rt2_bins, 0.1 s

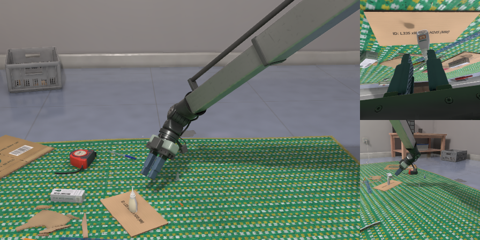R 691 586 109, -43 51 -74, -76 -64 0, 24. Camera -558 672 806, 92 -14 -38, -14 -99 2

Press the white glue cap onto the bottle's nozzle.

0 138 116 126 128 128 114 189
